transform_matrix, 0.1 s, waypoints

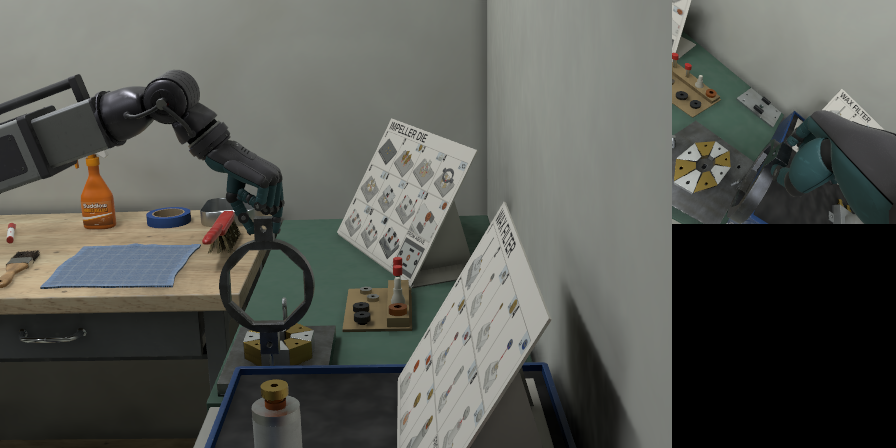R 538 -423 1169, 0 0 -100, 80 -60 0, 2, tips 15 35 122, 16 71 123, 7 32 69, -8 29 64, -17 31 57. Base. Camera -108 -1662 1573, 51 81 -28, 84 -54 -4
matrix: 0.602 0.799 0.003 0.538 0.799 -0.602 0.001 -0.423 0.002 0.002 -1.000 1.169; gripper: 0.002; thumb: 0.015 0.035 0.122; index: 0.016 0.071 0.123; middle: 0.007 0.032 0.069; ring: -0.008 0.029 0.064; little: -0.017 0.031 0.057
base: 0.000 0.000 0.000

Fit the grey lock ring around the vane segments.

matrix: 0.601 0.799 0.009 0.548 0.799 -0.601 -0.008 -0.409 -0.001 0.012 -1.000 1.172; gripper: 0.000; thumb: 0.022 0.075 0.097; index: 0.022 0.032 0.107; middle: 0.007 0.033 0.069; ring: -0.008 0.029 0.063
base: 0.001 0.000 0.000
